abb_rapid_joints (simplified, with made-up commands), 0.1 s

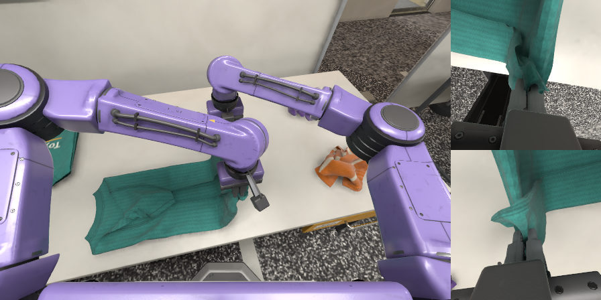R joints 93 14 90 79 -51 -112 -90, 528 0 987, 0 0 -100, -20 98 0, 8. L joints 111 15 77 116 -49 -89 133, 336 -33 981, 0 -1 -100, 20 -98 1, 6. Torso joints 756. Base. Head 0 54. Camera 123 0 1462, 58 0 -81, 0 -100 0
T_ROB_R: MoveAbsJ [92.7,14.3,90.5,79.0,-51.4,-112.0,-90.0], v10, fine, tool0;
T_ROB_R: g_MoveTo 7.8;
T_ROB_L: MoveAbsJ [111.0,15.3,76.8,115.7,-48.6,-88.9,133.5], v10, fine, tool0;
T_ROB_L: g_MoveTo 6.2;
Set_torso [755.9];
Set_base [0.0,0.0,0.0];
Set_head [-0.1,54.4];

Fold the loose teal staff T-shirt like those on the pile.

T_ROB_R: MoveAbsJ [96.2,8.2,90.7,74.6,-47.1,-114.1,-87.2], v300, fine, tool0;
T_ROB_R: g_MoveTo 6.1;
T_ROB_L: MoveAbsJ [114.5,22.8,78.5,121.5,-43.8,-92.2,133.0], v300, fine, tool0;
T_ROB_L: g_MoveTo 6.3;
Set_head [-0.2,54.4];
